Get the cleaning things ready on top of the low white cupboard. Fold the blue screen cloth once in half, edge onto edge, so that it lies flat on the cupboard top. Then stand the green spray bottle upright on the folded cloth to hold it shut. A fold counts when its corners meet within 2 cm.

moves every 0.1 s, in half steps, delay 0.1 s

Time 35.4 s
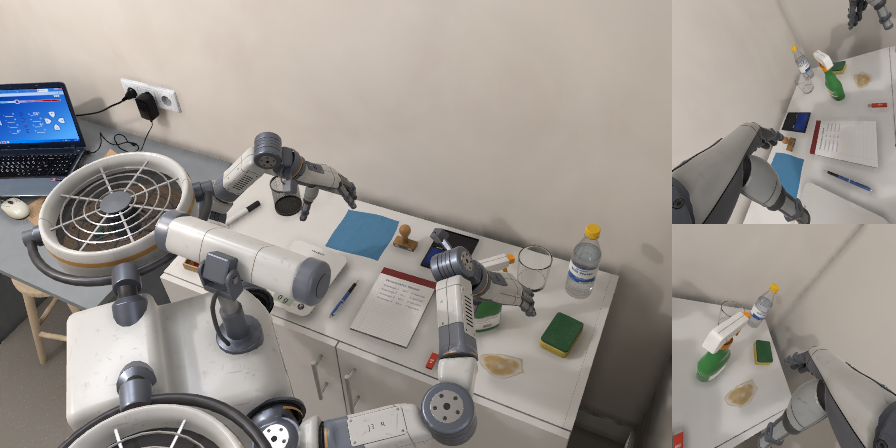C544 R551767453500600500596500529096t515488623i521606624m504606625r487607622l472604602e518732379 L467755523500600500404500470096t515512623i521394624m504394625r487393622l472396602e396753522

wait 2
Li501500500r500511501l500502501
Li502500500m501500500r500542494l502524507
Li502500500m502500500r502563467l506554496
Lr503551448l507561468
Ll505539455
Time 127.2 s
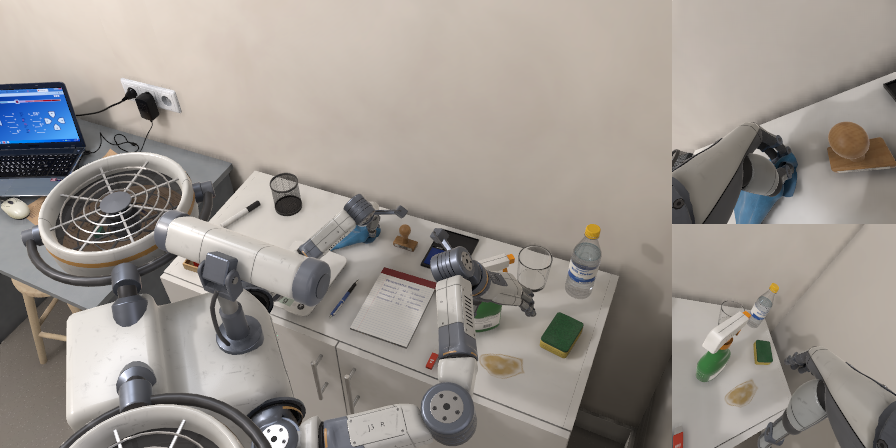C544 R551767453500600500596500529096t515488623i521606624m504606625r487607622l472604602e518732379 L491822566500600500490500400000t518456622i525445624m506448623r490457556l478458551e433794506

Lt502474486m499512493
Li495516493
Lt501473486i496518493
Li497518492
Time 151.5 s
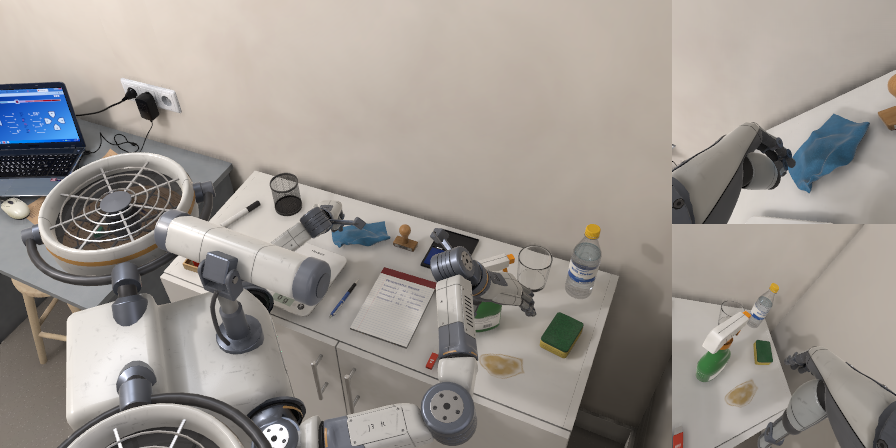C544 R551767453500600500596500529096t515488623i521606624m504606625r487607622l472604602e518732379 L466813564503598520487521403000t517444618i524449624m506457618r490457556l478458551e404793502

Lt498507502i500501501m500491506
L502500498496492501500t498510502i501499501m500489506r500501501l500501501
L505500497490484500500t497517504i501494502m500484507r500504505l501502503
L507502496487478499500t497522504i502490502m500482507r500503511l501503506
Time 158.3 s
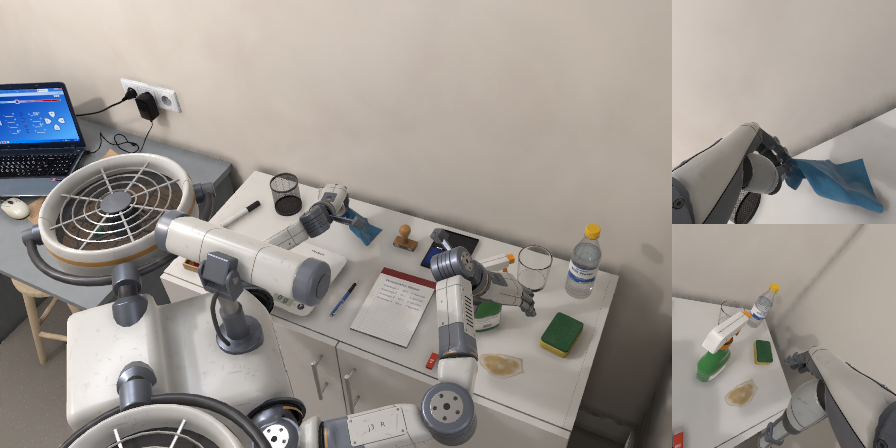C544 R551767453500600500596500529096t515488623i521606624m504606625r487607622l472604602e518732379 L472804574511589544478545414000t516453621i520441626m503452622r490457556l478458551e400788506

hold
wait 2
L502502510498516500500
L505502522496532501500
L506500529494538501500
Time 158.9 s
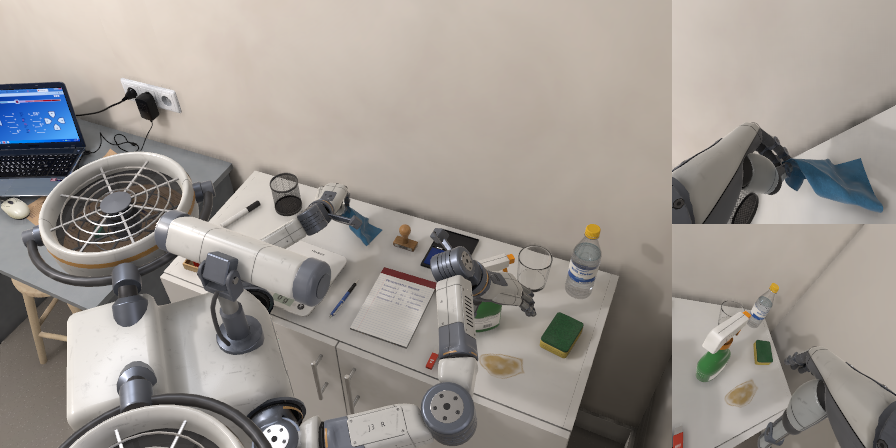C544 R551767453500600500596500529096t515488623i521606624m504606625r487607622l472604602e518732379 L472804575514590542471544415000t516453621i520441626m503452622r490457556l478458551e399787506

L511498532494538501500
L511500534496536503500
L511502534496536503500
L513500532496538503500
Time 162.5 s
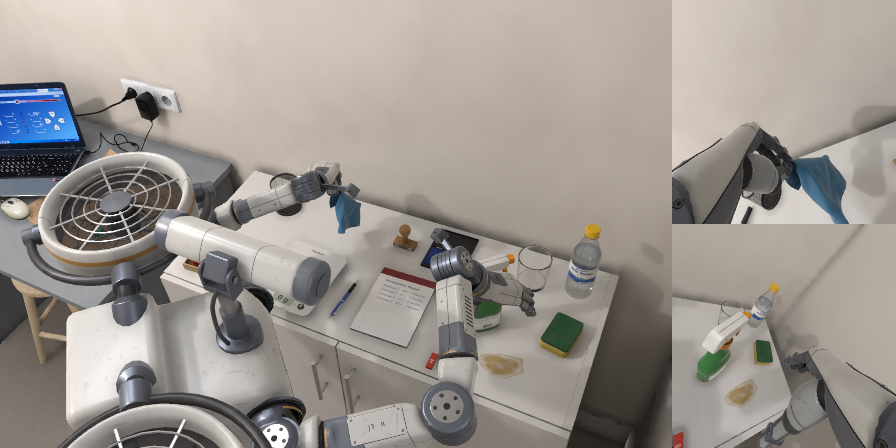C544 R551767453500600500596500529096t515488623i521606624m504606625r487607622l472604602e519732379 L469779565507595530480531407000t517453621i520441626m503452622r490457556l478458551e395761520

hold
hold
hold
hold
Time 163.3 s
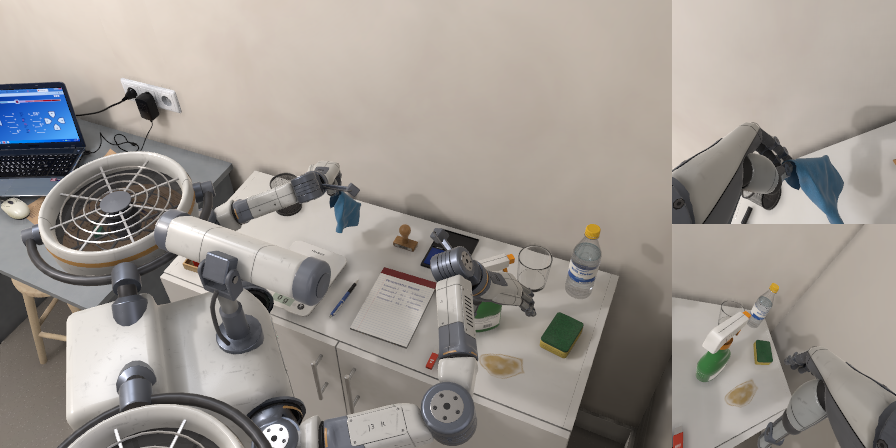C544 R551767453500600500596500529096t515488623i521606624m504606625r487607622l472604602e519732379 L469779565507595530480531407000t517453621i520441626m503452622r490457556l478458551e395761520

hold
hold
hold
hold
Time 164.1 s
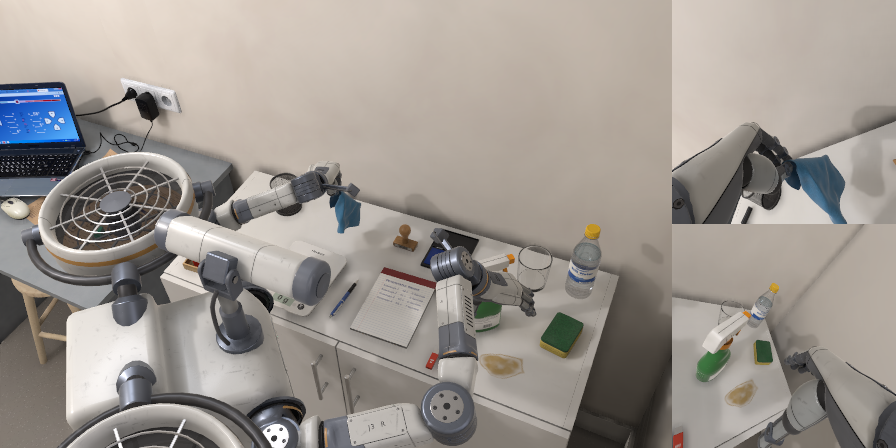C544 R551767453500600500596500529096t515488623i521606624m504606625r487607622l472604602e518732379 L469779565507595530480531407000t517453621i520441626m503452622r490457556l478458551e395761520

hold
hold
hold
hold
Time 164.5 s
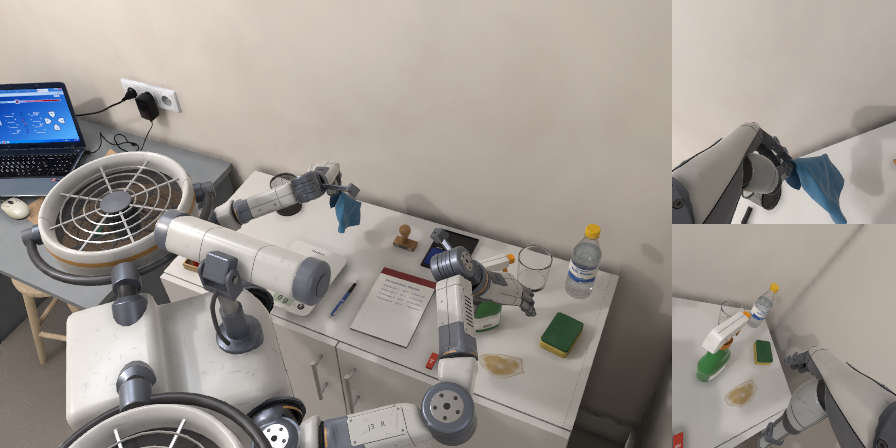C544 R551767453500600500596500529096t515488623i521606624m504606625r487607622l472604602e519732379 L469779565507595530480531407000t517453621i520441626m503452622r490457556l478458551e395761520

hold
hold
hold
hold
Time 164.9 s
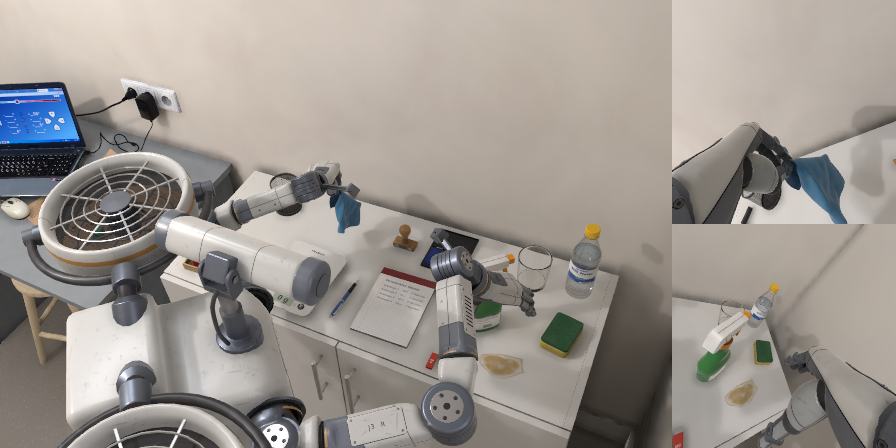C544 R551767453500600500596500529096t515488623i521606624m504606625r487607622l472604602e519732379 L469779565507595530480531407000t517453621i520441626m503452622r490457556l478458551e395761520

hold
hold
hold
L496502503500498500500
L493504506
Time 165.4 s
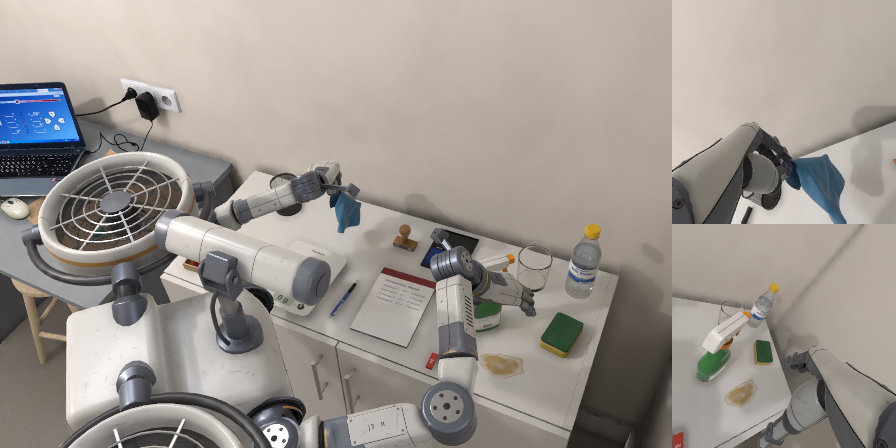C544 R551767453500600500596500529096t515488623i521606624m504606625r487607622l472604602e519732379 L469779565507595530480531407000t517453621i520441626m503452622r490457556l478458551e395761520

L488508511498496500500
L483510516498494500500
L476512521498492500500
L470514525498490500500
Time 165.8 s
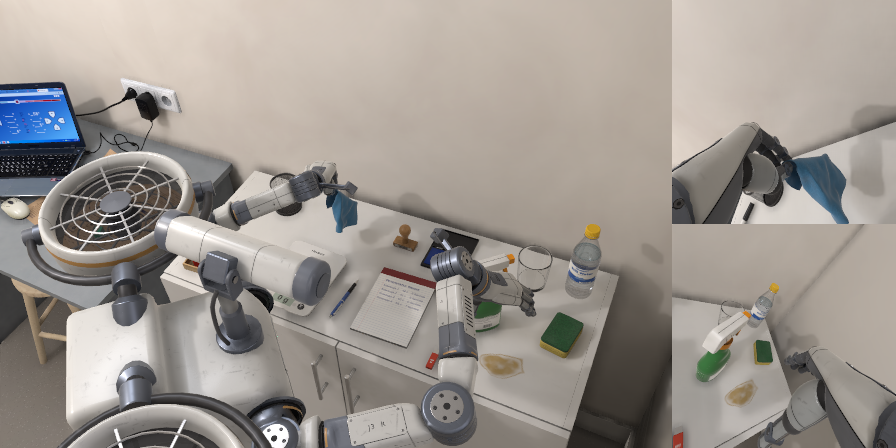C544 R551767453500600500596500529096t515488623i521606624m504606625r487607622l472604602e519732379 L465781568506595529483530406000t517453621i520441626m503452622r490457556l478458551e395762519

L467518527496488501500
L467518527496488501500e491502494
L465518530498488500500
L465518530498488500500
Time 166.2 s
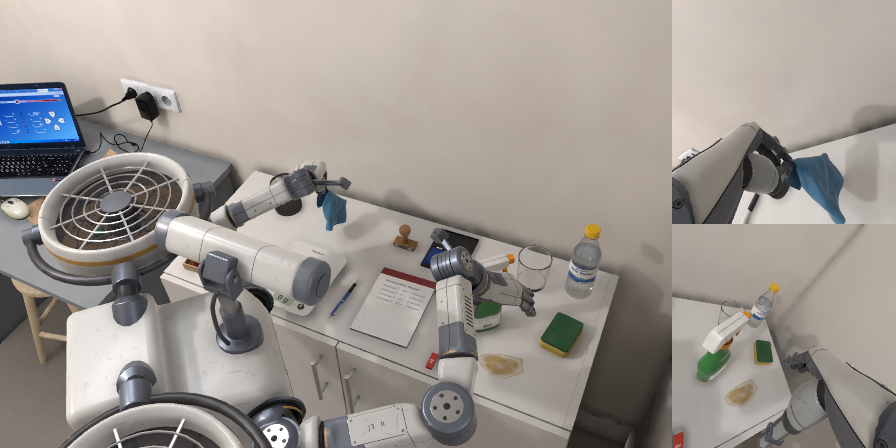C544 R551768453500600500596500529096t515488623i521606624m504606625r487607622l472604602e519732379 L458785574503596527491527404000t517453621i520441626m503452622r490457556l478458551e392764517

L467516529496488501500
L469514527496488501500
L474514522498490500500i500521491
L479512517500492500500
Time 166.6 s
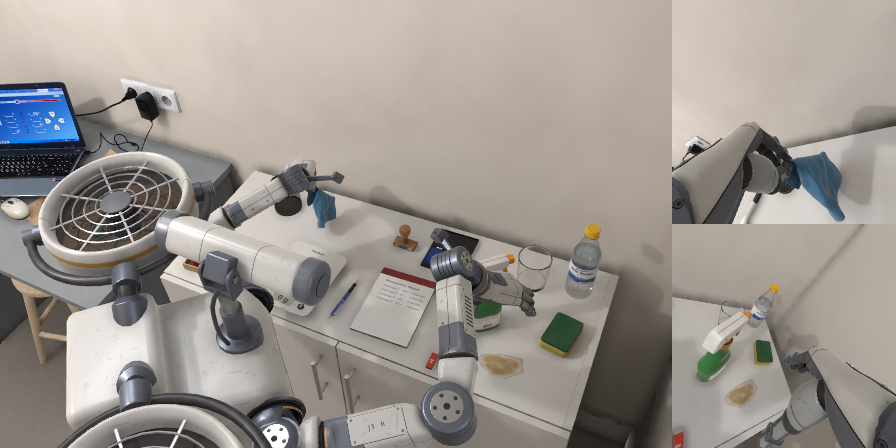C544 R551767453500600500596500529096t515488623i521606624m504606625r487607622l472604602e518732379 L450789580500597525500525403000t518453621i522441626m504452622r490457556l478458551e391765516

L486508513
L491504508500496500500t501477487m501506496
Li493519492
L498500500
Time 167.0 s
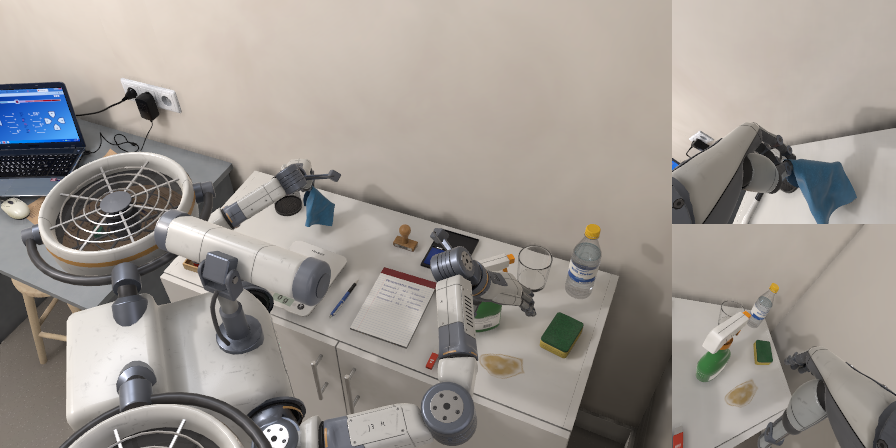C544 R551767453500600500596500529096t515488623i521606624m504606625r487607622l472604602e518732379 L448790582499597525503525403000t519451621i527442626m504455620r490457556l478458551e391766515

L500500500i494520492
Li496521491
hold
hold
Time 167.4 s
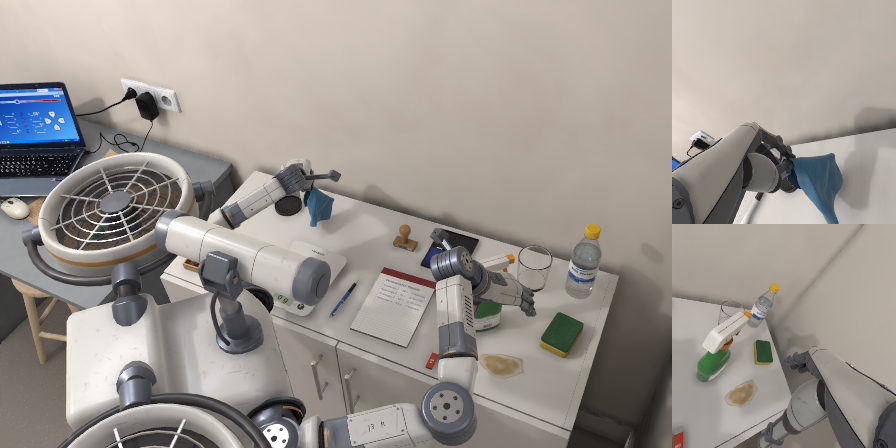C544 R551767453500600500596500529096t515488623i521606624m504606625r487607622l472604602e518732379 L448790582499597525503525403000t518450620i527442626m504456620r490457556l478458551e391766515

hold
hold
hold
hold
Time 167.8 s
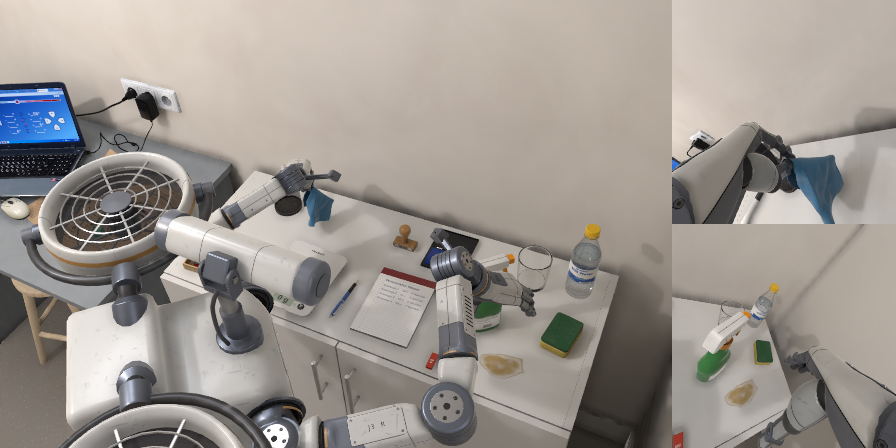C544 R551767453500600500596500529096t515488623i521606624m504606625r487607622l472604602e518732379 L448790582499597525503525403000t518450620i526442626m504456620r490457556l478458551e391766515

hold
hold
L500500500498500500500
hold
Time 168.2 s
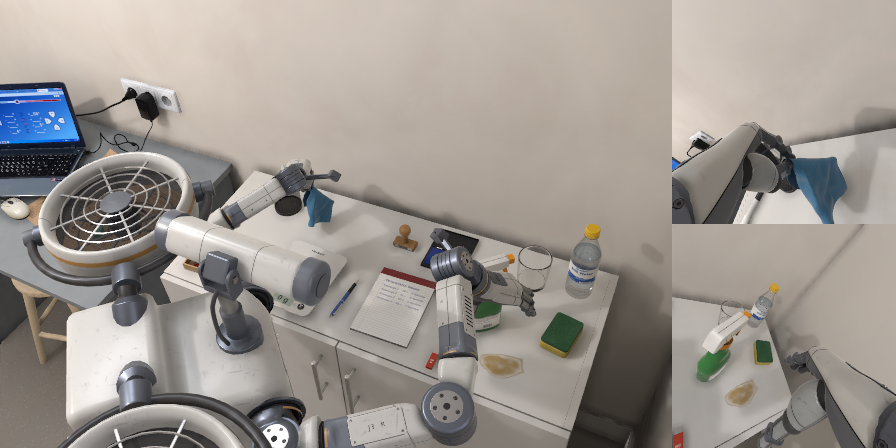C544 R551767453500600500596500529096t515488623i521606624m504606625r487607622l472604602e518732379 L448790582499597525503525403000t518450620i526442626m504456620r490457556l478458551e391766515

hold
hold
hold
hold
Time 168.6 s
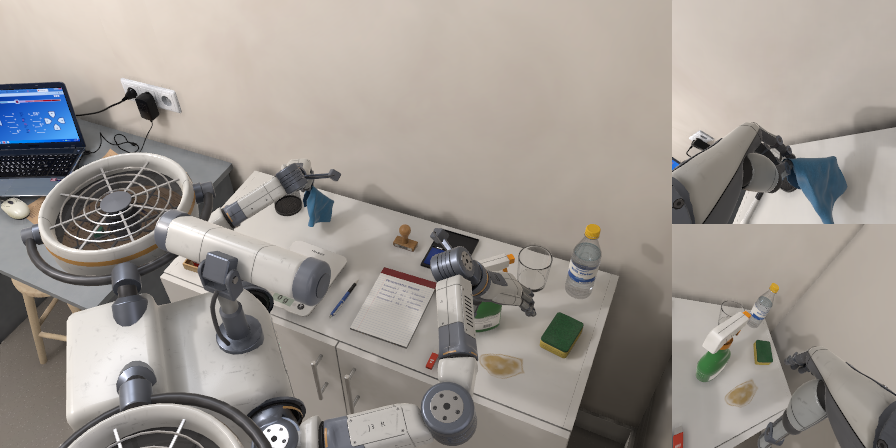C544 R551767453500600500596500529096t515488623i521606624m504606625r487607622l472604602e518732379 L448790582499597524503524403000t518450620i526442626m504456620r490457556l478458551e391766516

hold
hold
hold
hold
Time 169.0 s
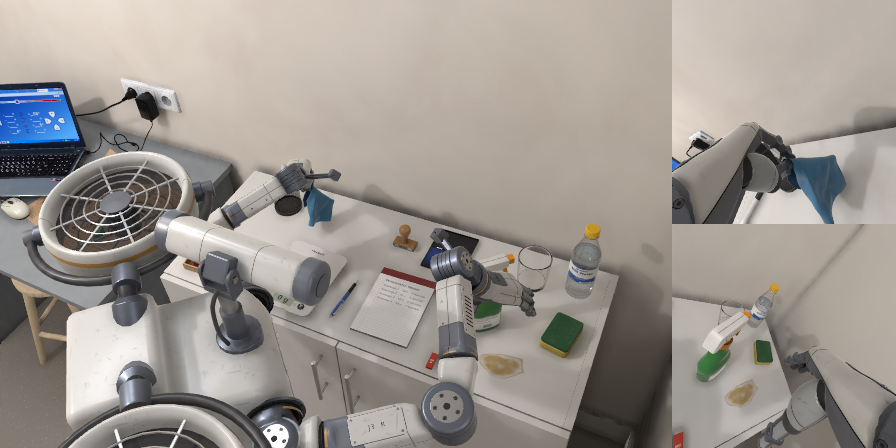C544 R551767453500600500596500529096t515488623i521606624m504606625r487607622l472604602e518732379 L448790582499597524503524403000t518450620i526442626m504456620r490457556l478458551e391766516

hold
hold
hold
hold
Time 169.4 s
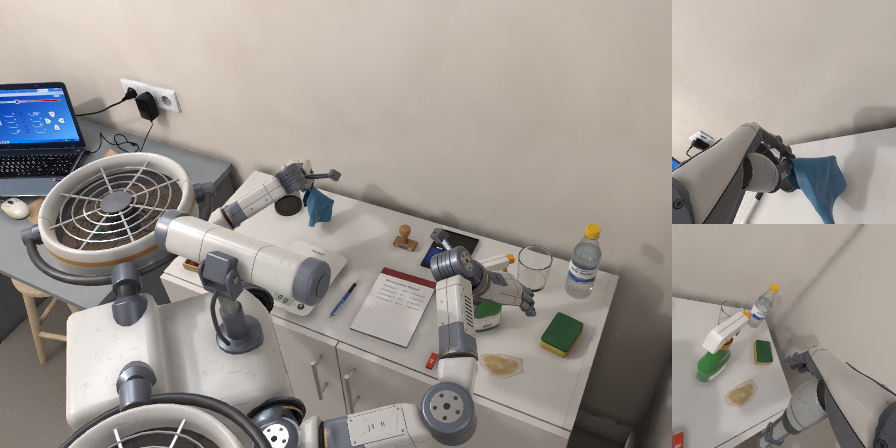C544 R551767453500600500596500529096t515488623i521606624m504606625r487607622l472604602e518732379 L448790582499597524503524403000t518450620i526442626m504456620r490457556l478458551e391766516

hold
L506512499
L515522495
L525522491
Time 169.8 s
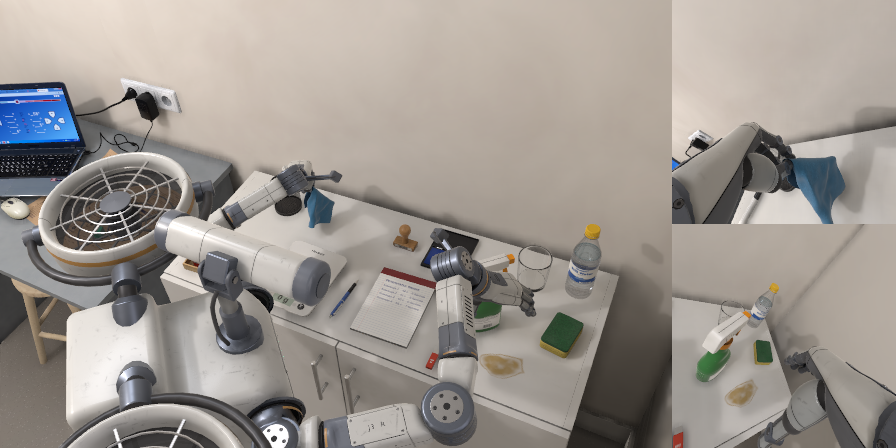C544 R551767453500600500596500529096t515488623i521606624m504606625r487607622l472604602e518732379 L449792582499597524503524403000t518450620i526442626m504456620r490457556l478458551e391766516

L534518489498500500500e513482516
L542512487496500499500
L544504485494500499500
L547500482494502499500
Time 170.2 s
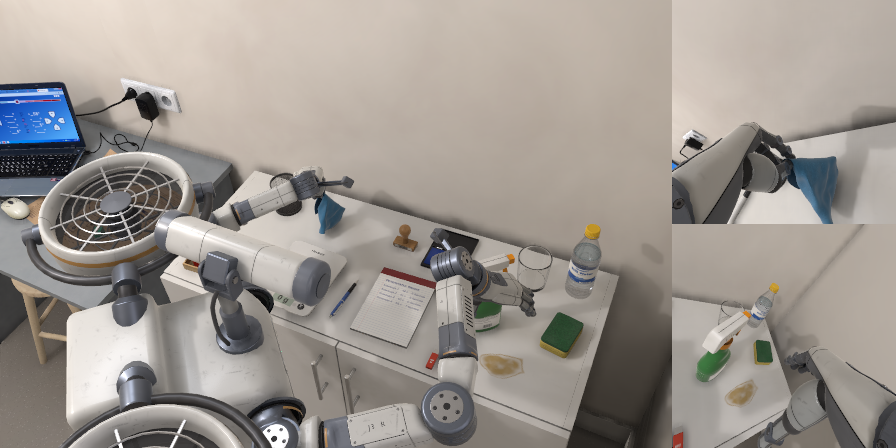C544 R551768453500600500596500529096t515488623i521606624m504606625r487607622l472604602e518732379 L457795579500598522503522402000t518450620i526442626m504456620r490457556l478458551e394763519

L549500482496504501500
L549500482496506501500
L549500482496510499500
L551506481496512499500
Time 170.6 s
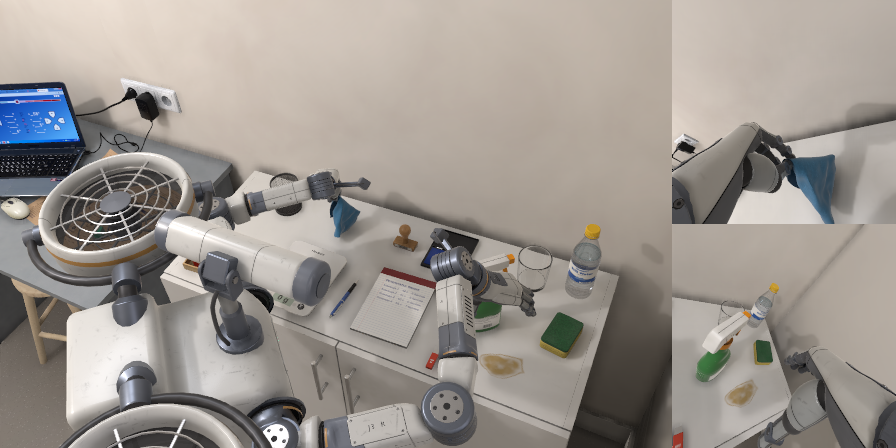C544 R551767453500600500596500529096t515488623i521606624m504606625r487607622l472604602e518732379 L468796575500598518499518402000t518450620i526442626m504456620r490457556l478458551e401756523

L551512481496512501500
L550518483494514501500
L544522487492514500500
L527516490494508499500
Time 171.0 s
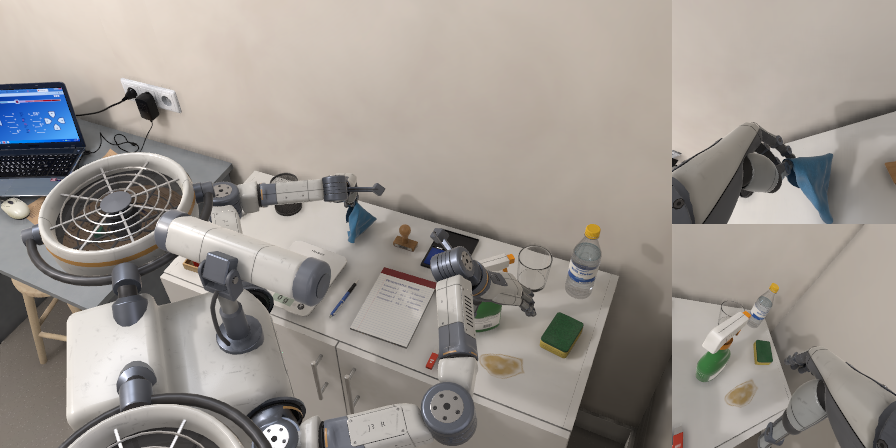C544 R551767453500600500596500529096t515488623i521606624m504606625r487607622l472604602e518732379 L479799571501599514489514402000t518450620i526442626m504456620r490457556l478458551e408748527

hold
hold
hold
hold
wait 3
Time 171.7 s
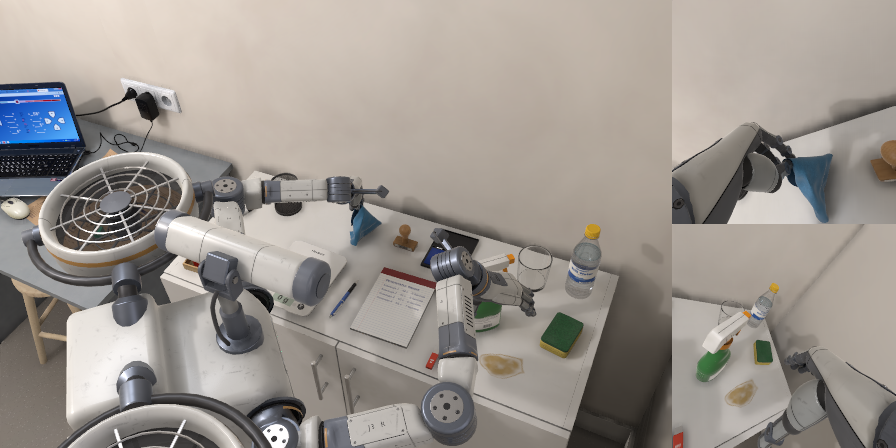C544 R551767453500600500596500529096t515488623i521606624m504606625r487607622l472604602e518732379 L481800570502599512487512402000t518450620i526442626m504456620r490457556l478458551e410745528

L519516494496506501500
L538534488492512502500
L542544487490514502500
L540544487492514502500
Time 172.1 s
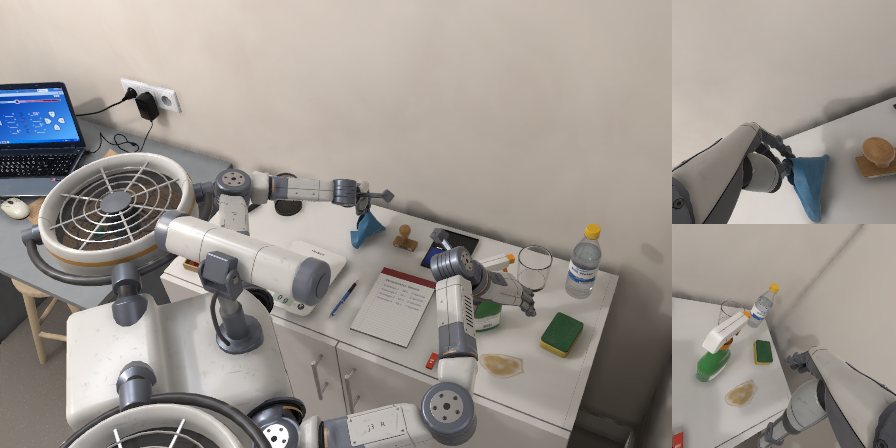C544 R551768453500600500596500529096t515488623i521606624m504606625r487607622l472604602e518732379 L486805568501600508482508402000t518450620i526442626m504456620r490457556l478458551e415741528

L536542488494514501500
L532540489494514501500
L527536490496512501500e546480496
L523530491496510499500e544478495
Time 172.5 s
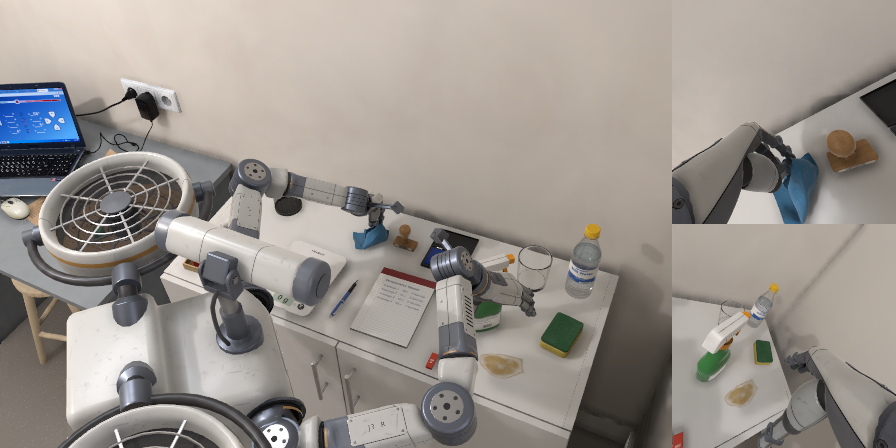C544 R551767453500600500596500529096t515488623i521606624m504606625r487607622l472604602e518732379 L494814565500600503472503404000t518450620i526442626m504456620r490457556l478458551e426735529

L513516495
L504506499
hold
L500500500
hold
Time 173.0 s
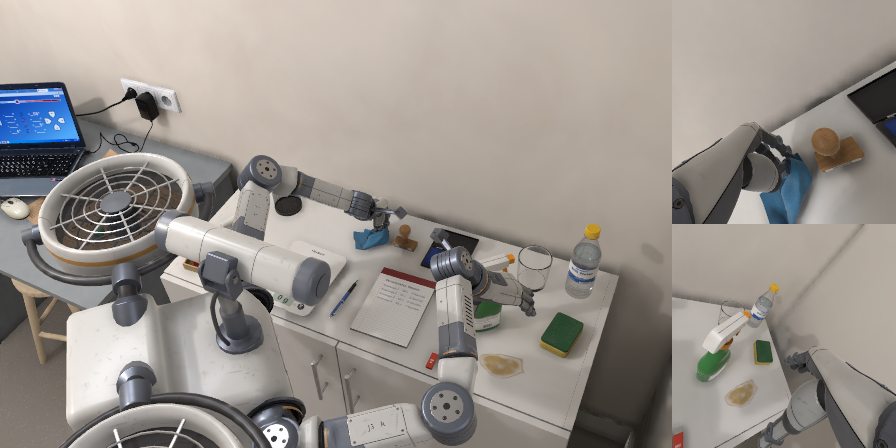C544 R551767453500600500596500529096t515488623i521606624m504606625r487607622l472604602e518732379 L496817564501600501469502405000t518450620i526442626m504456620r490457556l478458551e432732528

L496494501
L488480502502496500500
L477464507506490499500
L466450511508484498500
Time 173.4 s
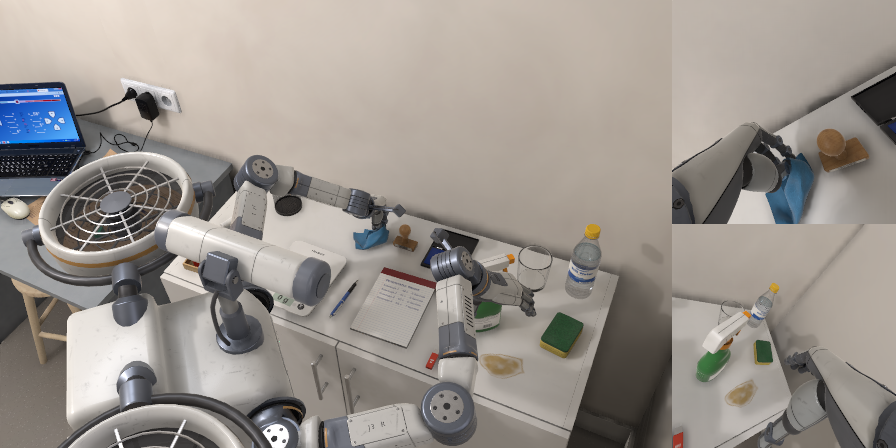C544 R551768453500600500596500529096t515488623i521606624m504606625r487607622l472604602e518732379 L494815564501600503471503404000t518450620i526442626m504456620r490457556l478458551e430732528

L456442515508482498500
L452436516510482500500
L450436517512482499500
L453436518512484499500e443590491
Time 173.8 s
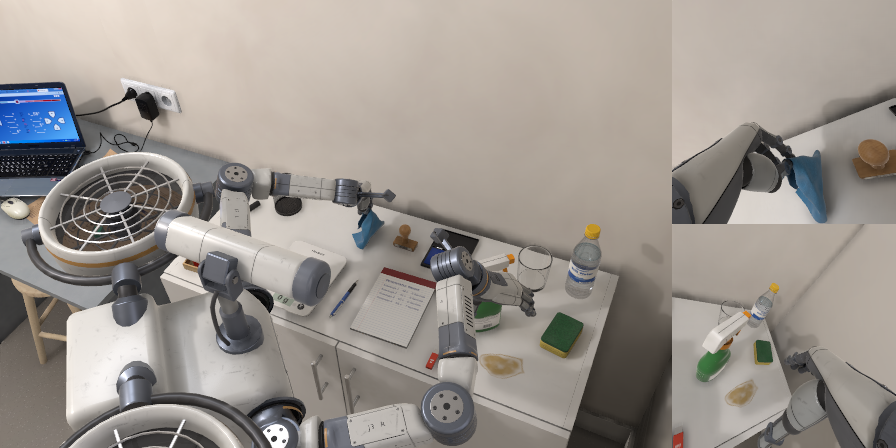C544 R551768453500600500596500529096t515488623i521606624m504606625r487607622l472604602e518732379 L486801568502599510483510402000t518450620i526442626m504456620r490457556l478458551e417736528

L451442520510486500500e458590486
L440452527508486500500e468576482
L432466535508486500500e469562480
L427482542506488501500
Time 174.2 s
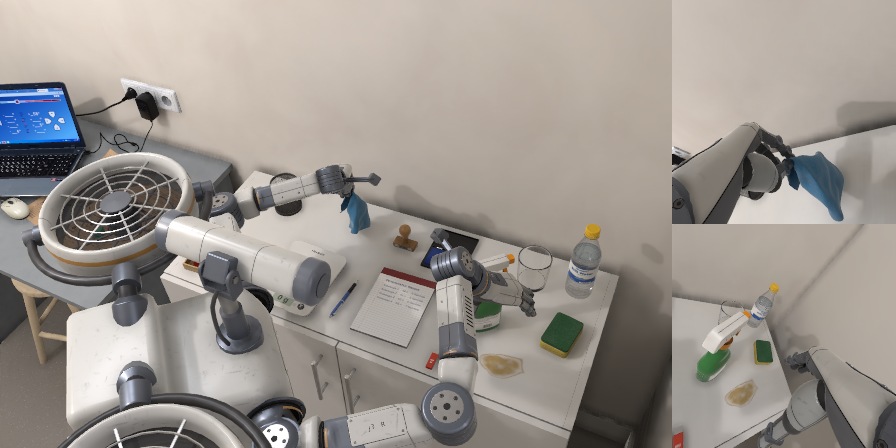C544 R551768453500600500596500529096t515488623i521606624m504606625r487607622l472604602e518732379 L474790574502598518494518402000t518450620i526442626m504456620r490457556l478458551e407755526

L427494544506490501500
L429502543504490501500
L435506542504492501500
L443506539506496501500
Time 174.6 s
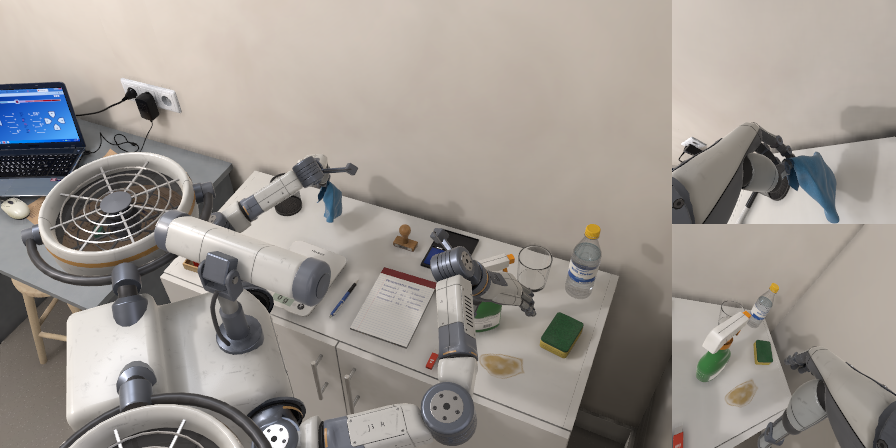C544 R551767453500600500596500529096t515488623i521606624m504606625r487607622l472604602e518732379 L458788583500598521502521402000t518450620i526442626m504456620r490457556l478458551e401766521

L454506532
L468506525
L479506517e491502494
L489504508e493496497
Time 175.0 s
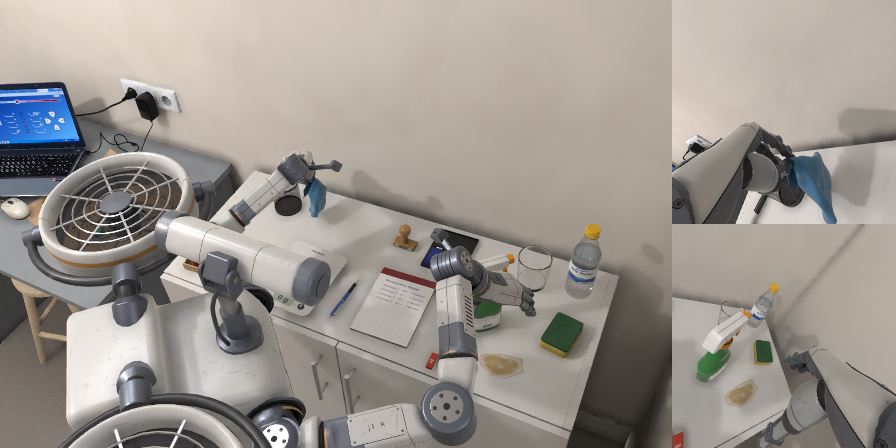C544 R551767453500600500596500529096t515488623i521606624m504606625r487607622l472604602e518732379 L449790590499597524503524403000t518450620i526442626m504456620r490457556l478458551e397770517

hold
hold
hold
hold
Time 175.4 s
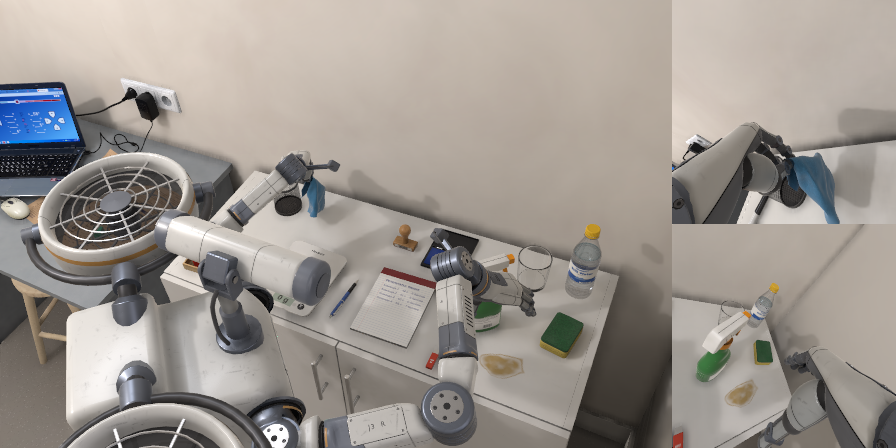C544 R551768453500600500596500529096t515488623i521606624m504606625r487607622l472604602e519732379 L448790590499597524503524403000t518450620i526442626m504456620r490457556l478458551e397770517

hold
hold
hold
L502502500
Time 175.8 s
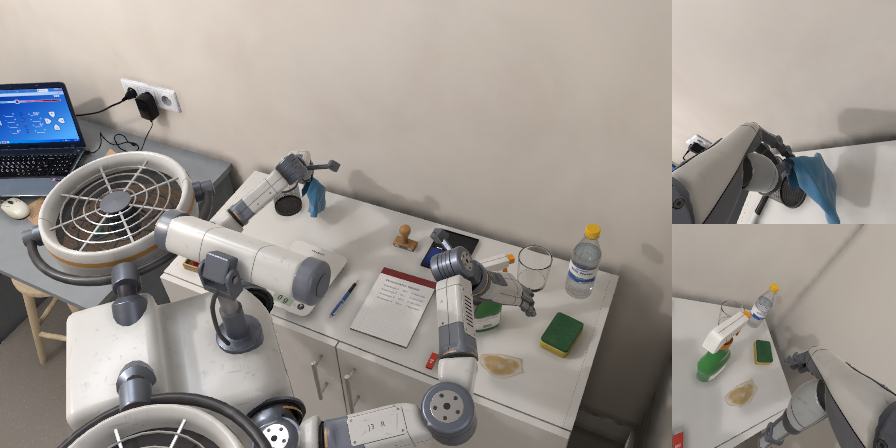C544 R551768453500600500596500529096t515488623i521606624m504606625r487607622l472604602e519732379 L448790590499597524503524403000t518450620i526442626m504456620r490457556l478458551e397770517

L506512499
L511524496
L518526490498502500500
L528520486496504501500
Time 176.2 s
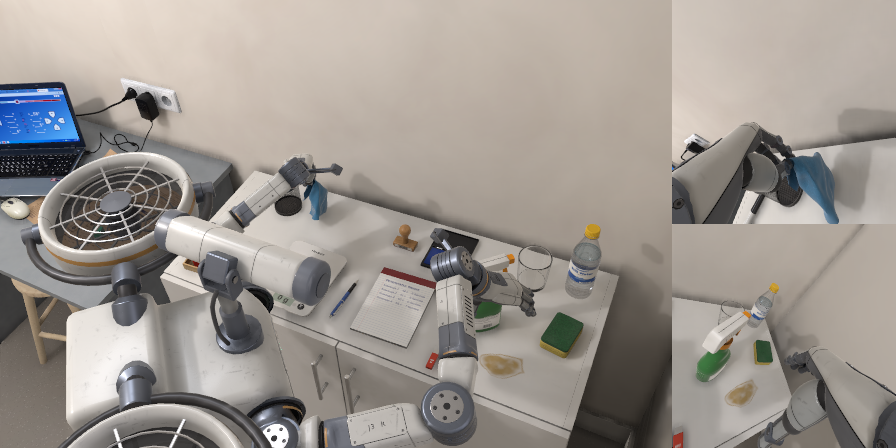C544 R551767453500600500596500529096t515488623i521606624m504606625r487607622l472604602e519732379 L450793590499597524503524403000t518450620i526442626m504456620r490457556l478458551e397770517

L533512483496508501500
L537508482496508499500
L539508484494510499500
L538512484492514500500
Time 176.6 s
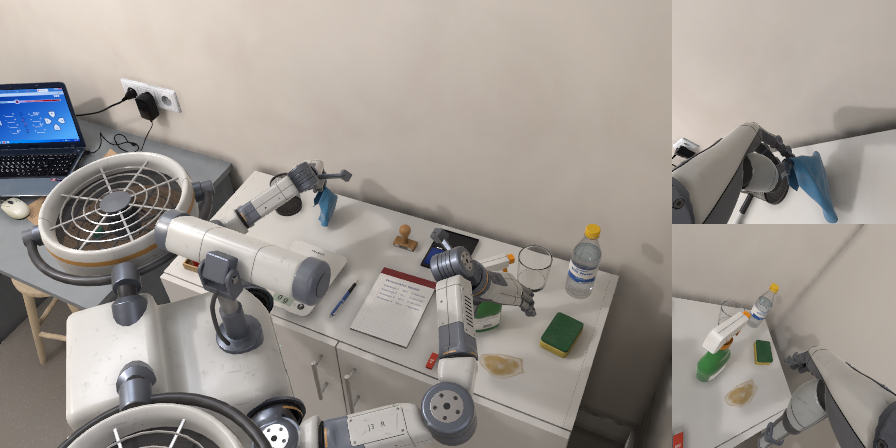C544 R551767453500600500596500529096t515488623i521606624m504606625r487607622l472604602e519732379 L457796586500598521498521402000t518450620i526442626m504456620r490457556l478458551e399770518

L536518484488514501500
L536522484488514501500
L537520480490512502500
L537520474494510501500e511482512
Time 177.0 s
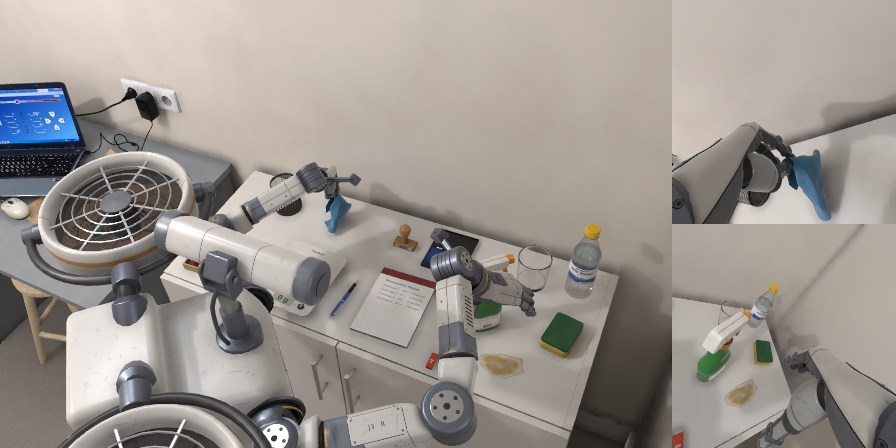C544 R551767453500600500596500529096t515488623i521606624m504606625r487607622l472604602e519732379 L465800582502599513487513402000t518450620i526442626m504456620r490457556l478458551e401767520

L541522469496510501500
L542526465494510501500
L541528463494508499500
L539530463496508499500
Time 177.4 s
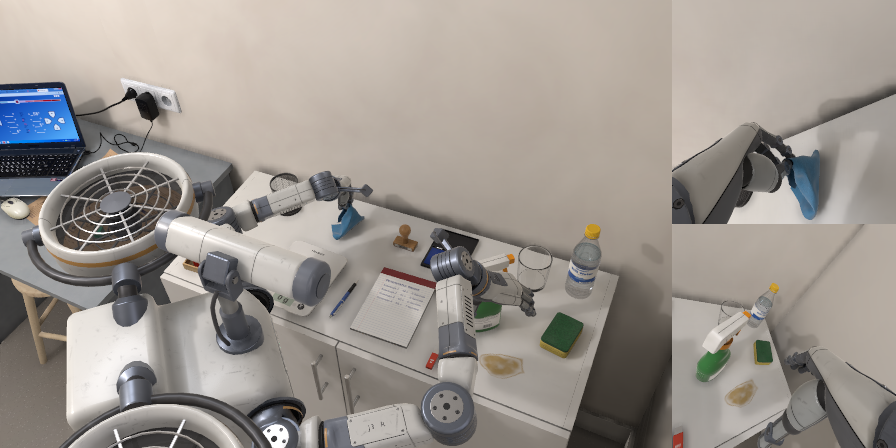C544 R551767453500600500596500529096t515488623i521606624m504606625r487607622l472604602e518732379 L474805575501600508480508402000t518450620i526442626m504456620r490457556l478458551e404763523

L537534462496510501500
L535534464496510501500
L534534466496508501500
L531532471494508501500
